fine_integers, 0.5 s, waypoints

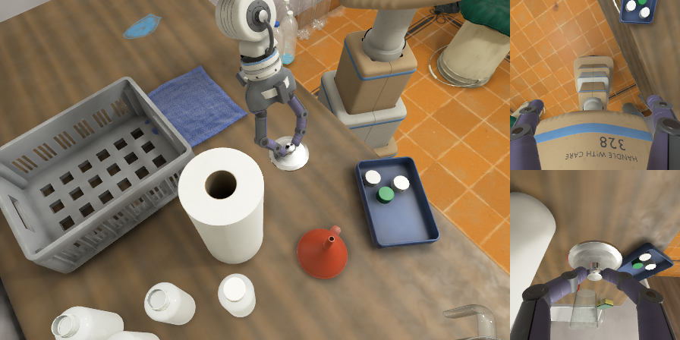R 438 -423 163, 43 23 -87, -47 88 0, 17, tips 0 -17 145, 0 16 145. L 283 -27 389, 0 0 -100, 0 -100 0, 126, tips 0 75 146, 0 -74 147. Camera 745 -533 696, -45 7 -89, 18 98 -2
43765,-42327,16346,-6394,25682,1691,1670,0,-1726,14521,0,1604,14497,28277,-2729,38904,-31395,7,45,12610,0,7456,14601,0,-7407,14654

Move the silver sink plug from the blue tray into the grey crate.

37866,-60261,20134,-1314,24827,439,218,0,-402,14012,0,-259,13714,28278,-2717,38905,-31402,5,19,12610,0,7457,14601,0,-7407,14654
